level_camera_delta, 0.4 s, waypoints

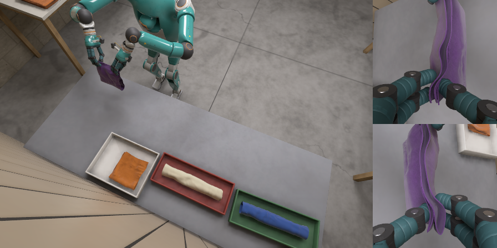R -475 870 771, 12 79 -60, -37 -53 -76, 0, tips 0 -8 147, 12 8 148, -12 7 148. L -368 870 717, -53 80 -28, 38 53 76, 0, tips 0 11 147, 12 -6 148, -12 -7 148. Base. Camera 1116, 2 91 42, 100 -2 0

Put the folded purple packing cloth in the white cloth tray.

R500501499500500500500t500515493i500489495m500489495 L500501499500500500499t500484493i500512495m500512495 B581554499
